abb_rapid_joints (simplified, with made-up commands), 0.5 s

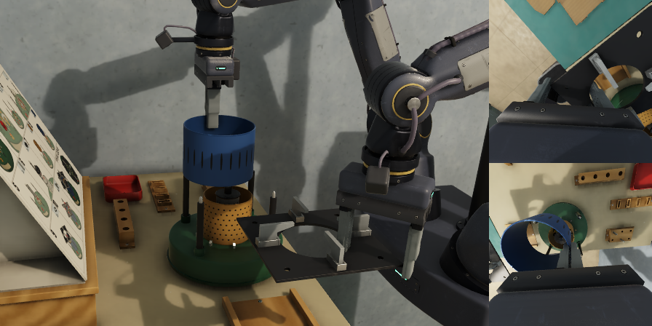R joints -28 29 -12 75 -14 83 20, 496 -129 266, 0 0 -100, 0 -100 0, 2. L joints -24 5 -23 115 -20 64 57, 357 252 181, -1 0 -100, 72 -69 0, 75. Torso joints 474. Base. Camera 720 825 546, -27 -90 -35, -96 27 5
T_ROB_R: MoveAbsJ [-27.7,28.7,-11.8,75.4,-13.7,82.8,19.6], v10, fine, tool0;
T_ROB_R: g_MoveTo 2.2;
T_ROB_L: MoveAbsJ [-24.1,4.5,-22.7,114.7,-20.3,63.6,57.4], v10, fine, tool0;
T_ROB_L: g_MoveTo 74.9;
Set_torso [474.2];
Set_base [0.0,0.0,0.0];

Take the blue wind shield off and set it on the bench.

T_ROB_R: MoveAbsJ [-28.2,51.2,-9.9,40.5,-11.0,96.1,21.1], v300, fine, tool0;
T_ROB_R: g_MoveTo 0.2;
T_ROB_L: MoveAbsJ [-24.0,4.0,-22.7,114.9,-20.1,63.3,57.1], v10, fine, tool0;
T_ROB_L: g_MoveTo 65.0;
